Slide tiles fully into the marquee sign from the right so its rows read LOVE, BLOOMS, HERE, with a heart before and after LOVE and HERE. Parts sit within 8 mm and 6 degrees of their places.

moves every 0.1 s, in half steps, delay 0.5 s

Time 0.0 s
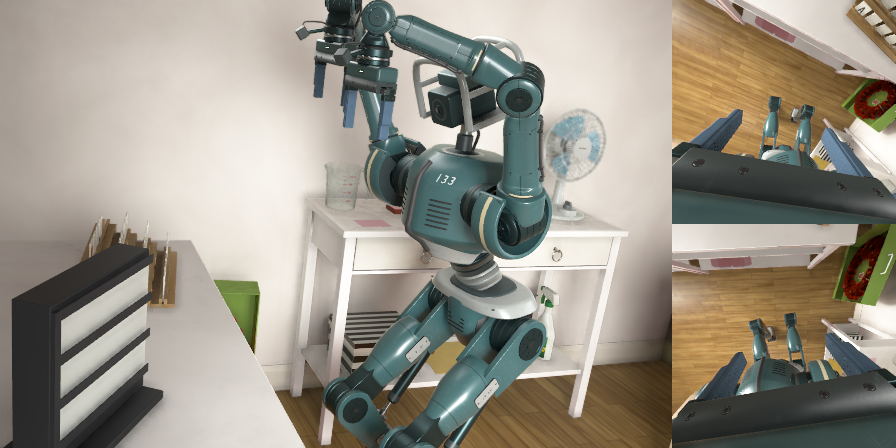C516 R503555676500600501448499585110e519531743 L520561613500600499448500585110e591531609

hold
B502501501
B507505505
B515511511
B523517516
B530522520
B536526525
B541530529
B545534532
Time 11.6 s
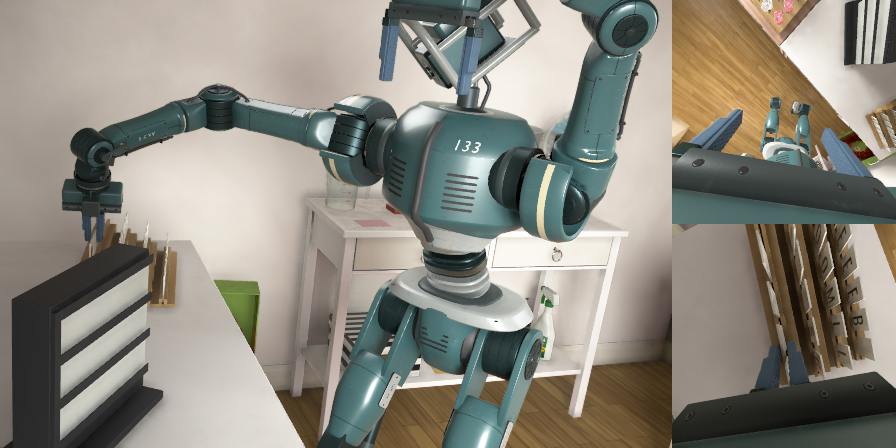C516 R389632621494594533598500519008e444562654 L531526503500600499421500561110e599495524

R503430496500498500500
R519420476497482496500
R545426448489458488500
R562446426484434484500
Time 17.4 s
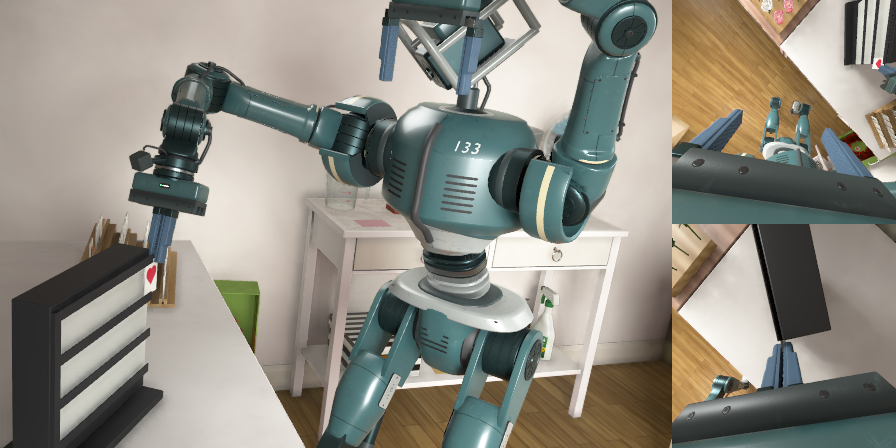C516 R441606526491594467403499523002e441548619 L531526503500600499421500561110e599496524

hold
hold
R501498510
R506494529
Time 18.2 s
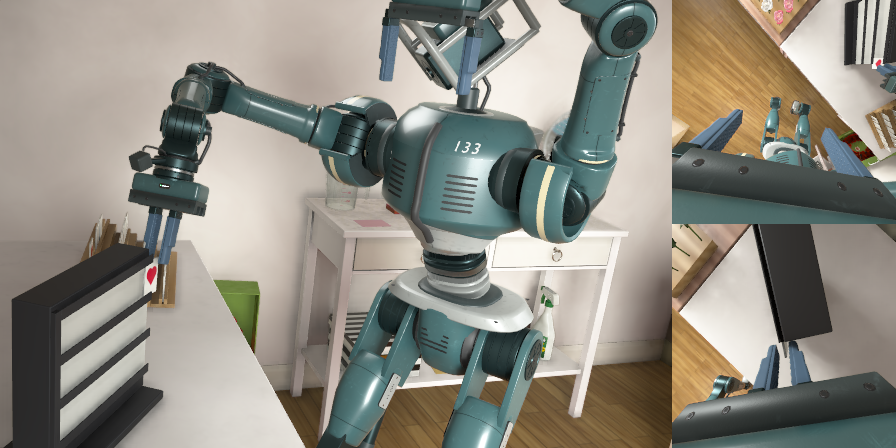C516 R441606526491594467403499523015e441548619 L531526503500600499421500561110e599496524

R472526587519584480500e503506537
R471528579520592483500e503502525
R474526577520592487500e504500519
R474526575521594493500
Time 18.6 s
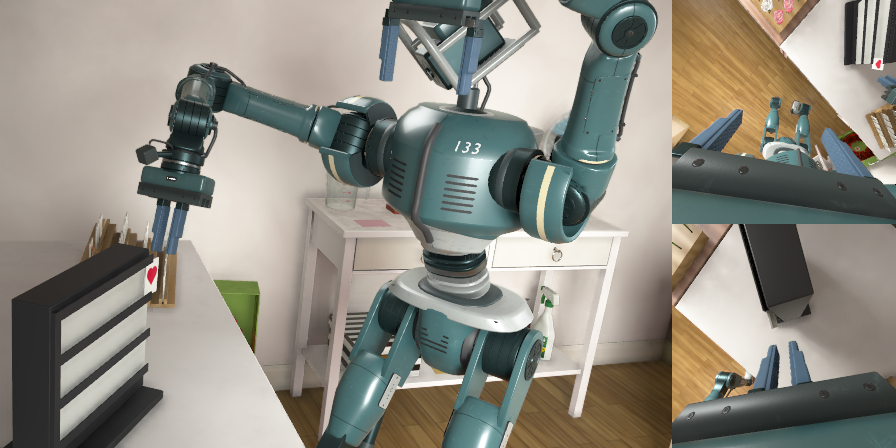C516 R441606539491595469405501531015e440549629 L531526503500600499421500561110e599496524

R472524575520594499500
R472524575520594503500
R472524575521592507500
R472522575520592513500e502504514
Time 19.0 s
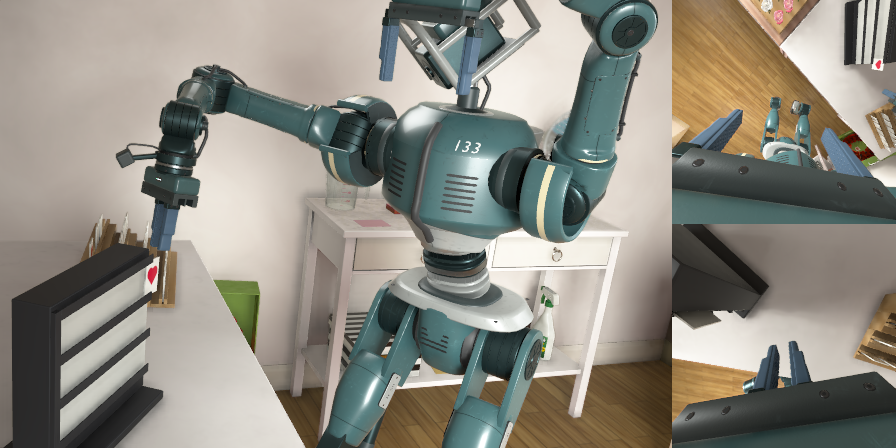C516 R436611558491599488441504581015e441551639 L531526503500600499421500561110e599496524

R472522575520592519500e502502512
R472522575519592523500e502506512
R474524575521588527500e501512510
R472524575520588533500e501508508
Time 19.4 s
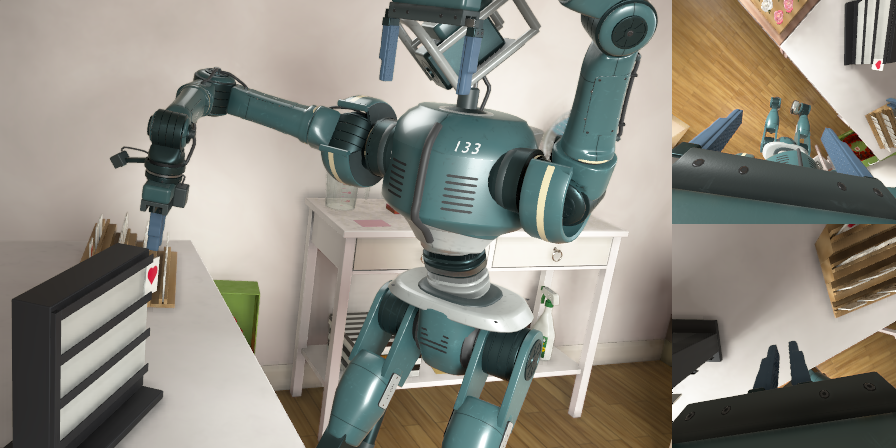C516 R430616574490599509506491599015e441553643 L531526503500600499421500561110e599496524

R472526577518580533500
R471530579514566530500
R474532571511546524500e506530531
R479528552506522513500
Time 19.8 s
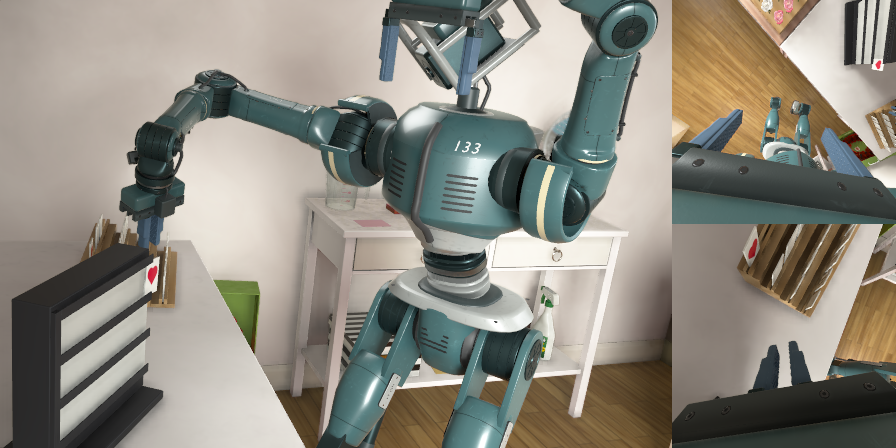C516 R424621590490595530567484572015e442554645 L531526503500600499421500561110e599496524

R488522531503508504500
R494514513
R497508504
hold
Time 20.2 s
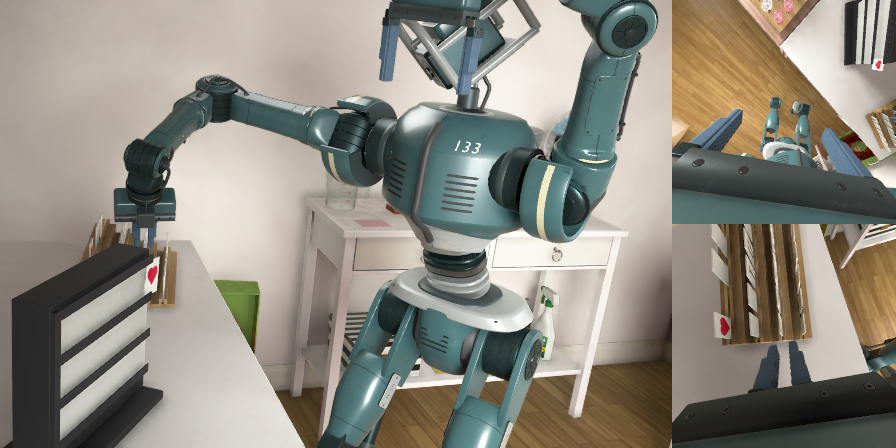C516 R418627606491588547597497525015e442557649 L531526503500600499421500561110e599496524

hold
R500500500
hold
hold
